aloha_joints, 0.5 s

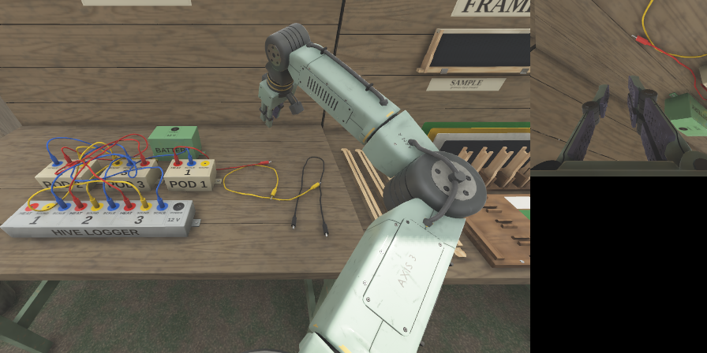R joints 48 102 -70 85 85 -82 -1, 889 -20 194, 53 10 -84, -57 78 -26, 26. Torso joints 613. Base. Head 0 40. Camera 241 0 502, 77 0 -64, 0 -100 0
[0.840, 1.776, -1.216, 1.486, 1.480, -1.434, -0.014, 0.22, 0.613, 0.000, 0.000, 0.000, 0.000, 0.700]

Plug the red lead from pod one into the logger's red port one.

[0.771, 1.791, -1.233, 1.407, 1.485, -1.511, 0.259, 0.22, 0.613, 0.000, 0.000, 0.000, -0.001, 0.700]
